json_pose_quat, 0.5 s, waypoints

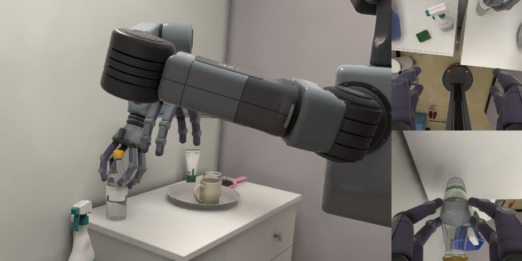R 810 -98 129, 3 38 -93, -100 7 0, 53, tips 22 -38 175, 22 34 176, -22 30 176, -22 -36 176. L 534 33 305, 0 0 -100, 0 -100 0, 151, tips 22 88 176, 22 -88 176, -22 -88 176, -22 88 176. Camera -120 1051 544, 49 -85 -16, -86 -51 6
{"right": {"position": [0.810, -0.098, 0.129], "rotation": [0.141, -0.668, 0.719, 0.131], "gripper": 0.053, "thumb": [0.022, -0.038, 0.175], "index": [0.022, 0.034, 0.176], "middle": [-0.022, 0.030, 0.176], "ring": [-0.022, -0.036, 0.176]}, "left": {"position": [0.534, 0.033, 0.305], "rotation": [0.000, 1.000, 0.001, 0.000], "gripper": 0.151, "thumb": [0.022, 0.088, 0.176], "index": [0.022, -0.088, 0.176], "middle": [-0.022, -0.088, 0.176], "ring": [-0.022, 0.088, 0.176]}}

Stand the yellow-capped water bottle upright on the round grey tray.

{"right": {"position": [0.809, -0.100, 0.155], "gripper": 0.030, "thumb": [0.022, -0.022, 0.171], "index": [0.022, 0.008, 0.168], "middle": [-0.022, 0.008, 0.168], "ring": [-0.022, -0.010, 0.169]}}
